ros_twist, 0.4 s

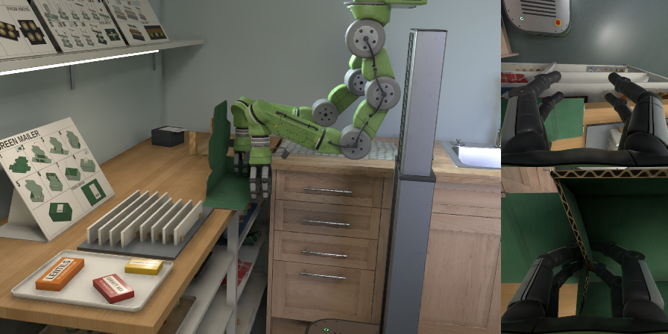R 507 -119 895, -1 1 -100, -4 100 1, 0, tips 19 0 142, 18 13 140, -18 5 143, -18 -8 144. L 364 249 942, -8 14 -99, -4 99 14, 70, tips 18 43 146, 18 -43 147, -18 -43 147, -18 43 147. Base. Camera 81 1855 1477, 19 -95 -27, -98 -20 2

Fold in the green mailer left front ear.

right_twist: {linear: {x: 0.000, y: 0.000, z: 0.000}, angular: {x: 0.00, y: 0.00, z: 0.00}}
right_gripper: {position: 0.000}
right_thumb: {thumb_x: 0.000, thumb_y: 0.000, thumb_z: 0.000}
right_index: {index_x: 0.000, index_y: 0.000, index_z: 0.000}
right_middle: {middle_x: 0.000, middle_y: 0.000, middle_z: 0.000}
right_ring: {ring_x: 0.000, ring_y: 0.000, ring_z: 0.000}
left_twist: {linear: {x: 0.004, y: 0.000, z: -0.003}, angular: {x: 0.00, y: 0.00, z: 0.00}}
left_gripper: {position: 0.070}
left_thumb: {thumb_x: 0.000, thumb_y: 0.000, thumb_z: 0.000}
left_index: {index_x: 0.000, index_y: 0.000, index_z: 0.000}
left_middle: {middle_x: 0.000, middle_y: 0.000, middle_z: 0.000}
left_ring: {ring_x: 0.000, ring_y: 0.000, ring_z: 0.000}
cmd_vel: {linear: {x: 0.000, y: 0.000}, angular: {z: 0.000}}
